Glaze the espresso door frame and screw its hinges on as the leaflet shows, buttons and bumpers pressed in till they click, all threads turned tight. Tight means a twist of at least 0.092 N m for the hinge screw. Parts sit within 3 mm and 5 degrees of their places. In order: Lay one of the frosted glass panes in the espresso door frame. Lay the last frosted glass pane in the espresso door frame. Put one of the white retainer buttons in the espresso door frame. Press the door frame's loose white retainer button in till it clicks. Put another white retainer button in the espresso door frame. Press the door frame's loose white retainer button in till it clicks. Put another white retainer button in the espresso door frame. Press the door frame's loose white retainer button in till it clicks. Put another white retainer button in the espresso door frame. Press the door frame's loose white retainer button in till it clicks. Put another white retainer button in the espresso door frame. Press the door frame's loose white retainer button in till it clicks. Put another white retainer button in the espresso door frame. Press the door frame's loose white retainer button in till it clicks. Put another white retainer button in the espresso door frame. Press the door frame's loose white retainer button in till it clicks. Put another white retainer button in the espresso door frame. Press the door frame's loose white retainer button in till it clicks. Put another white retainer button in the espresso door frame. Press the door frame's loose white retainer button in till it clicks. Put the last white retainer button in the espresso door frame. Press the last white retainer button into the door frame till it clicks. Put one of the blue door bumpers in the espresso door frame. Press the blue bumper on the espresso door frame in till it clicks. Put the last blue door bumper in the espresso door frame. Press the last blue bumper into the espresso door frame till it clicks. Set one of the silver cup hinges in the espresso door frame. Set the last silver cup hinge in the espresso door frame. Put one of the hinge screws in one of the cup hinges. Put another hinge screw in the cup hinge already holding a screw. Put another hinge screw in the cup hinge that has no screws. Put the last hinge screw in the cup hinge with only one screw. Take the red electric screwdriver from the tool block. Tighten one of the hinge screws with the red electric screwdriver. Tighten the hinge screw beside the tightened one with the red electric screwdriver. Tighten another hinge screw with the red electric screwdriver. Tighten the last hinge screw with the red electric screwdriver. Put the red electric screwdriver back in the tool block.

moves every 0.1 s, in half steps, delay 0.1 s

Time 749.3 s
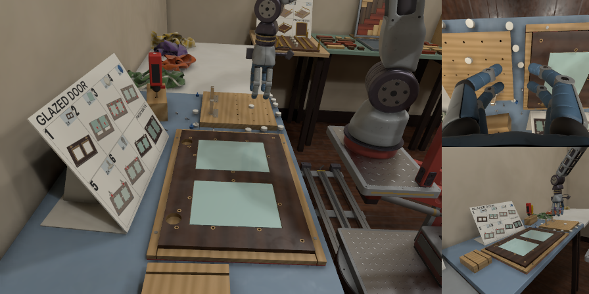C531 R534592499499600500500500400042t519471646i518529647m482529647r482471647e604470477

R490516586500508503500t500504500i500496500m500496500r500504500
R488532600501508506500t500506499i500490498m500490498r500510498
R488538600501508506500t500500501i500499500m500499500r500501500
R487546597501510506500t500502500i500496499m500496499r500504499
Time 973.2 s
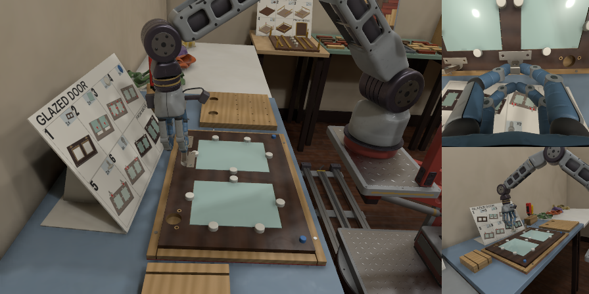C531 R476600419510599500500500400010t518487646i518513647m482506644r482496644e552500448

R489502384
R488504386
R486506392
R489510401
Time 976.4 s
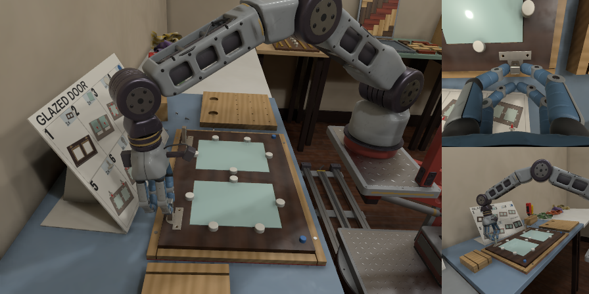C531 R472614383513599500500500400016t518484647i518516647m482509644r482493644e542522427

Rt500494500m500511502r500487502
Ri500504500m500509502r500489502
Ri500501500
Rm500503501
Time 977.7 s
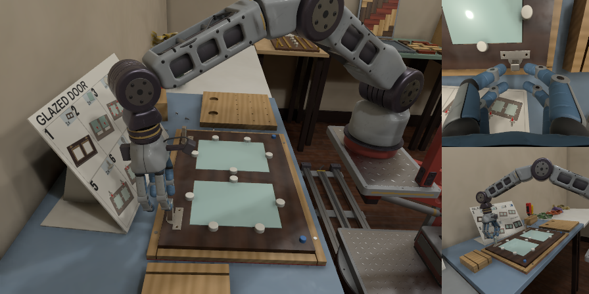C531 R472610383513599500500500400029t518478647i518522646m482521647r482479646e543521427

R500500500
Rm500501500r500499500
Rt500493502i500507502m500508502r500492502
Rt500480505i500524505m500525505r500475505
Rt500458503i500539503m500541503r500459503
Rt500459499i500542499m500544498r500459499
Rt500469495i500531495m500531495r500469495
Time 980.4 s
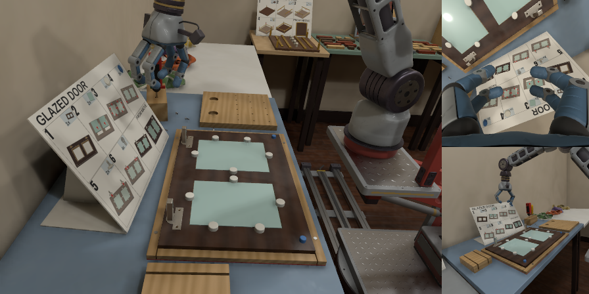C531 R467561424482598494448486416052t518461641i518529631m482531632r482472631e567486454

R486490613498538506500t500510491i500494499m500494499r500505499
R484502612499538504500t500509496i500496500m500495500r500503500
R486508613499538504500t500507499m500497500
R485520610500536503500t500506500
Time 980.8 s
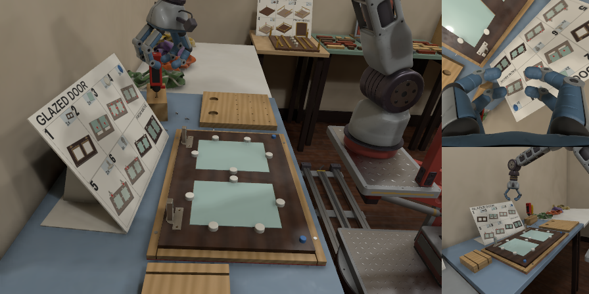C531 R464559448477597498428482433033t518473631i518522630m482523631r482478630e570483462

R488528610500536500500t500503500m500499500
R486540606500536500500t500504499i500496499m500497499r500504499
R487548601498536499500t500501500i500501500m500499500r500501500
R487560594501534496500i500499499m500498499r500502499
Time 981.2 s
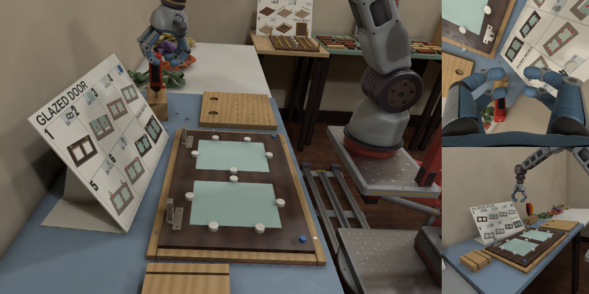C531 R461566470477597503413481454026t518478630i518519630m482521630r482480630e568483469

R488570590500532493500t500501500i500502500m500501500r500499500
R489580578500528490500t500501500
R490590569499526487500
R492600553499524484500
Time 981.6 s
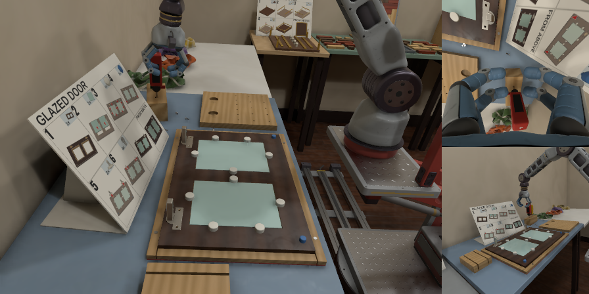C531 R459581488484598506404486474026t518479630i518521630m482521630r482480630e560489476

R493606541499520484500
R494610525500516486500
R497612515502512487500
R501608506501508491500
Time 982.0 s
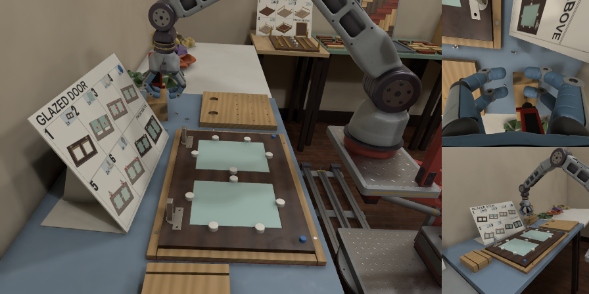C531 R458603496496600507401497488026t518479630i518521630m482521630r482480630e548500481

R500598503
R502572501
R500548500
R501520498
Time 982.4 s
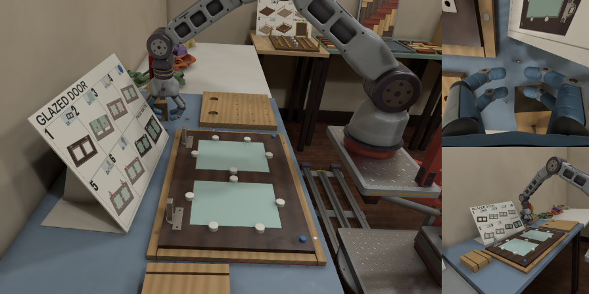C531 R458621496499600507400500490026t518479630i518521630m482521630r482480630e540510482

hold
hold
hold
R497510500
R494520501
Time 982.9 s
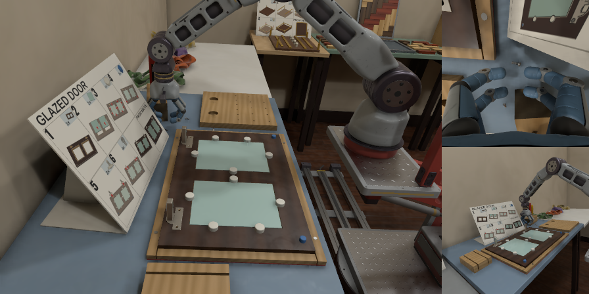C531 R458622496499600508400499490026t518479630i518521630m482521630r482480630e539511482

R494530501
R497532500499500502500
R500530500
R501520498
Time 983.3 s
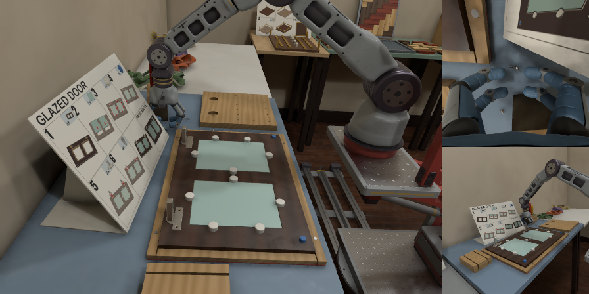C531 R457628496498600507400499490026t518479630i518521630m482521630r482480630e537514482

R500508500
hold
hold
hold
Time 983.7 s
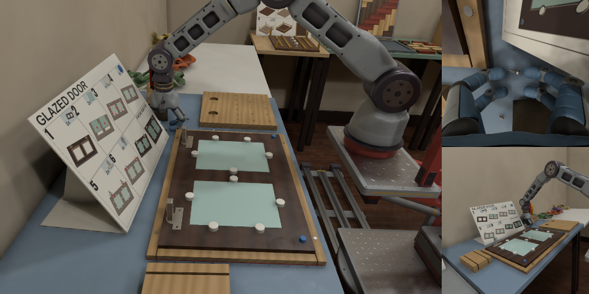C531 R457630496498600507400499490026t518479630i518521630m482521630r482480630e536515482

Rt500502500i500499500m500499500r500501500
Rt500505500i500496500m500495500r500504500
hold
Rt500504500i500496500m500495500r500504500
Rt500503500i500496500m500495500r500504500
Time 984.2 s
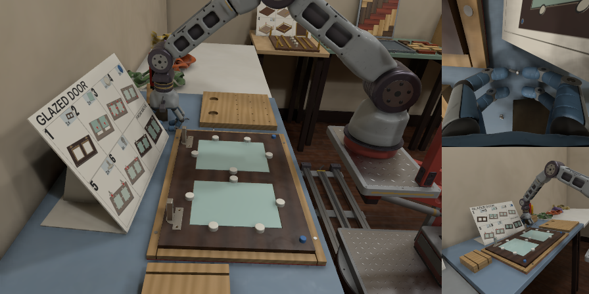C531 R457630496498600507400499490019t518483630i518518630m482517630r482483630e536515482

Ri500496500m500495500r500504500
Rt500503500i500496500m500495500r500504500
Rt500503500i500496500m500495500r500504500
Rt500499500i500501500m500495500r500504500
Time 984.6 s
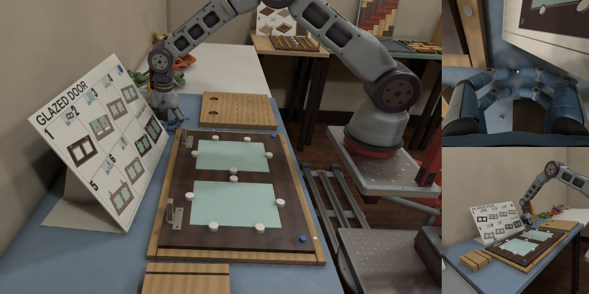C531 R457630496498600507400499490012t518486631i518514630m482512630r482487630e536515482

R500502500i500501500m500495500r500504501
Rm500495500r500504501
Rm500496500r500505500
Rt500501500m500499500r500503500
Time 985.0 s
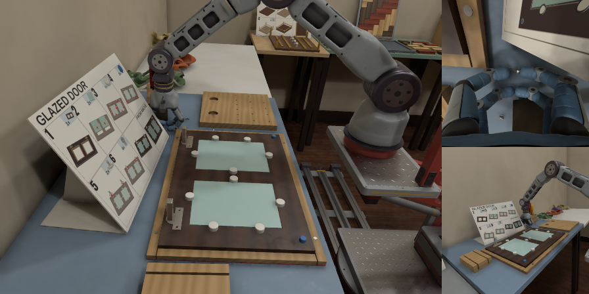C531 R457630496498600507400499490014t518485630i518515630m482506631r482491631e536515482

R500502500t500503499i500496499m500497498r500503498
Rt500504499r500503497
hold
Rr500503498
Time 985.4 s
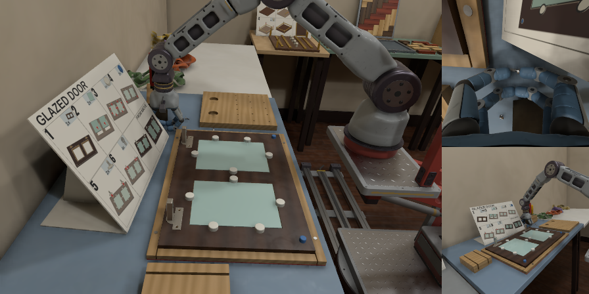C531 R457630496498600507400499490011t518487630i518514630m482506630r482493630e536515482

hold
Ri500496498m500497498
Rm500496498r500504498
Rt500503499i500495498m500495498
Rt500504499i500494498r500505498
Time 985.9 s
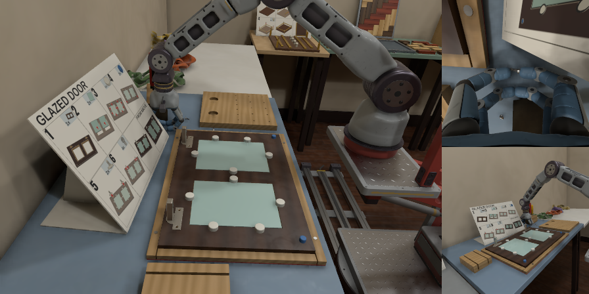C531 R457630496498600507400499490011t518487630i518514630m482505630r482493630e536515482

R500496500
R500488500
R500482500t500504498
R498482499
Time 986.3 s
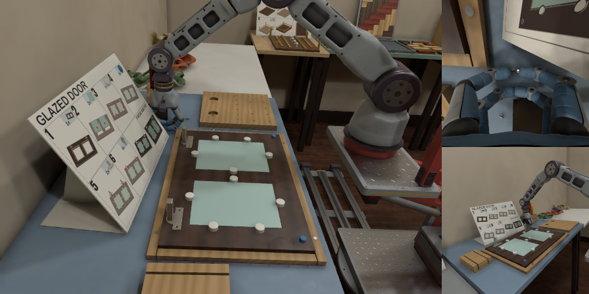C531 R458629496498600507400499490010t518487631i518513630m482505630r482493630e536514482

R498488499
hold
hold
hold
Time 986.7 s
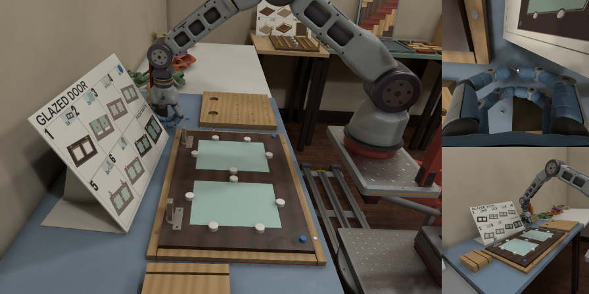C531 R457627496498600507400499490010t518487631i518513630m482505630r482493630e537513482

R506492502500498500500
R518482506500494500500
R549472518500486500500
R580472530500476500500
R599474537498472499500
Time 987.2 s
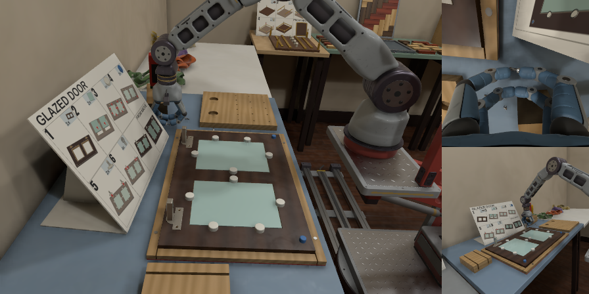C531 R462624498498600507401499485010t518487631i518513630m482505630r482493630e541509483

R605482538500470497500
R607486540501470498500
R609488541501468498500
R609492541500468500500
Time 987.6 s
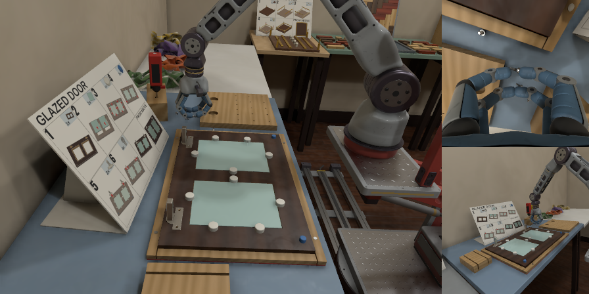C531 R483620505496600507406499465010t518487631i518513630m482505630r482493630e554495486

R609494541498470499500
R610496539500470497500
R607500540501470498500t500505496i500496498r500505497
R602506536501470498500
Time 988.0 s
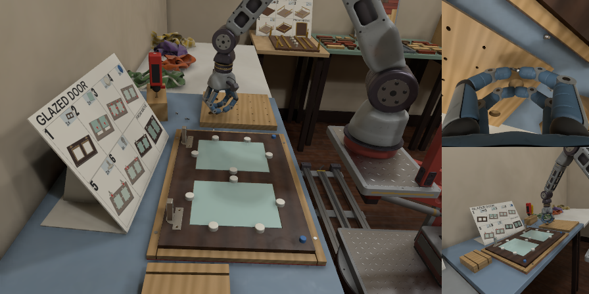C531 R505619513495600505416499445010t518487631i518513630m482505630r482493630e568485490

R590512532501474498500
R561518521501482498500
R532522510500490500500
R509516504
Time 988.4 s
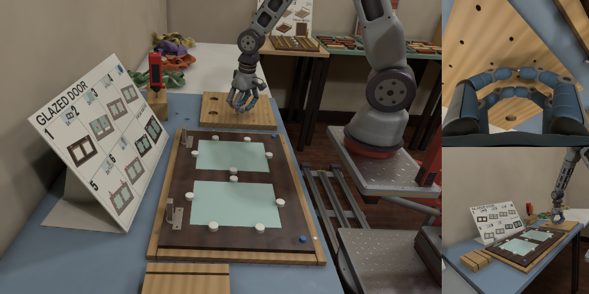C531 R523621520494600505428500431011t518488631i518514630m482505630r482493630e577481493

hold
R500500500501500498500
hold
hold
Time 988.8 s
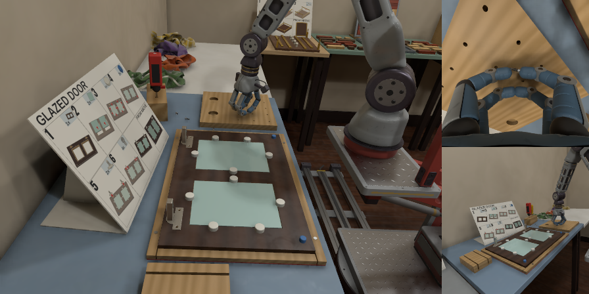C531 R525623520494600505429500430011t518488631i518514630m482505630r482493630e576482494

R499508502
R499514502
R500514500
R500508500
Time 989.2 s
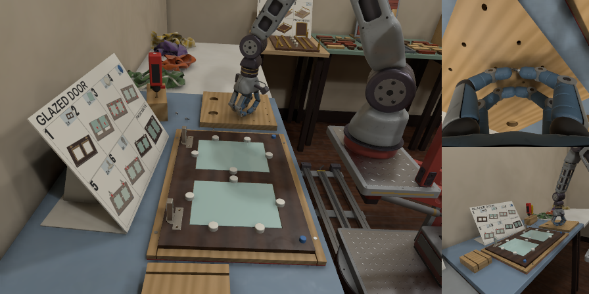C531 R525624520495600506429500430011t518488631i518514630m482505630r482493630e575483495

hold
R500504500t500503498i500496499m500496498r500504498
Rt500501499i500499499m500499499r500501499
Rt500499500i500501500m500501500r500499500
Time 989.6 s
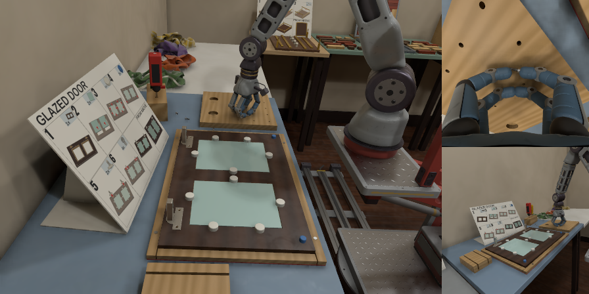C531 R525625520495600506429500430011t518488631i518514631m482505630r482493630e574483495

R500500500
Rt500499500i500501500m500501500r500499500
Rt500498500i500502500m500501500r500499500
Rt500496500i500503500m500503500r500497500
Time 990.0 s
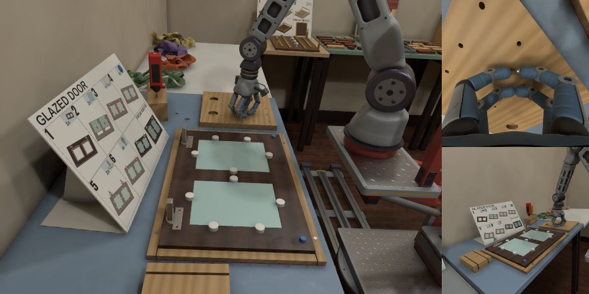C531 R525626520495600506429500430012t518487630i518515630m482506630r482491631e574483495

Rt500494500i500507500m500510500r500491500
Rt500494500i500507500m500512500r500490500
Ri500505500m500510500
hold
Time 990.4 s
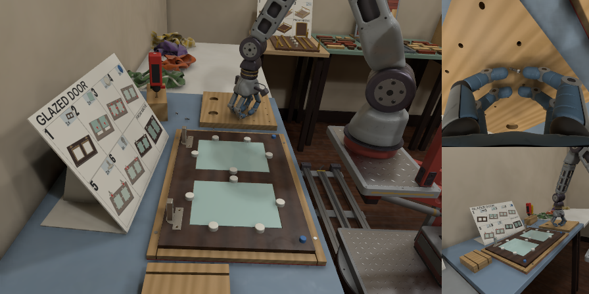C531 R525626520495600506429500430023t518481630i518520630m482514630r482485631e574483495

Rr500498500
Rt500501500
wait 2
R500488500500504500500t500502500i500499500m500498500r500502500
R500476500500510500500t500503500i500495500
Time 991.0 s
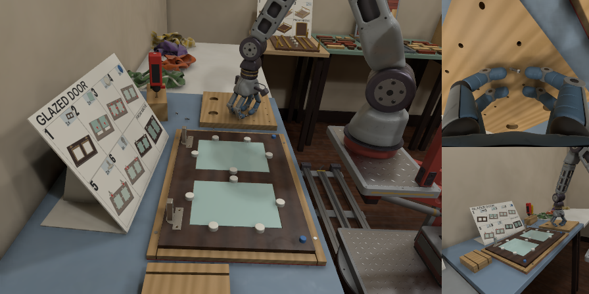C531 R525626520495600506429500430026t518480630i518522630m482519630r482480631e574483495

R498476499498522499500
R498488496497532498500t500499500i500499500
R498494496497538498500t500502499i500498498m500496498r500505498
R498494496498540499500t500500501i500499500m500499500r500501500
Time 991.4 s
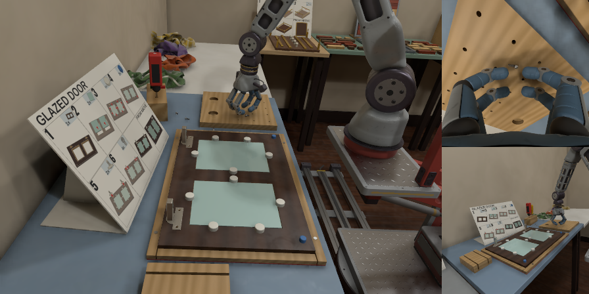C531 R525622520496600505420500440020t518482630i518518630m482517630r482482631e576482494

R498494496498540499500t500501500i500498500m500498500r500502500
R499496494496540499500i500499501m500502501r500498501
R501496496496540499500
R501496496496540499500
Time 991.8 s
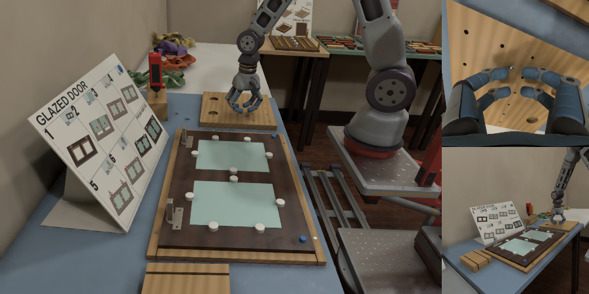C531 R524621519498600504406499465018t518483630i518517630m482516630r482484630e576482493

R499496494497540498500
R498496496497540500500
R499496494497540500500
R499496494497540500500
